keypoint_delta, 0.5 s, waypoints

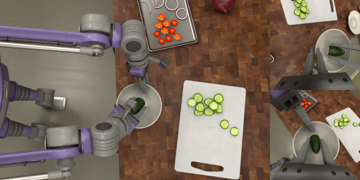R 12 899 84, 37 82 44, 76 1 -65, 36. L 38 913 144, 17 88 -44, -28 -38 -88, 11. Camera 1032, 0 99 15, 100 0 0

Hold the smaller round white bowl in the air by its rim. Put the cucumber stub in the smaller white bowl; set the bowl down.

R503521504490500508509501491 L500499501502504507496496488
